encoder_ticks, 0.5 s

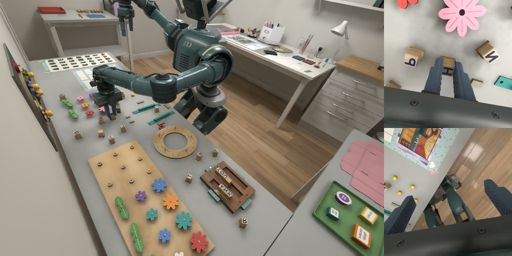R joints 134 72 -99 115 -63 114 -102, 331 -331 282, 0 -1 -100, -51 -86 1, 110. L joints 90 26 -98 84 90 -82 -12, 515 110 31, 1 0 -100, -94 -35 -1, 18. Torso joints 310. Base. Camera 517 865 598, -40 -64 -66, -90 42 13
3573,2867,920,3353,1333,3344,886,110,3069,2347,932,3001,3073,1118,1911,18,310,0,0,2048

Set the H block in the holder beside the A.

3573,2867,920,3353,1334,3344,887,110,3110,2368,962,3026,3103,1066,1912,10,310,0,0,2048
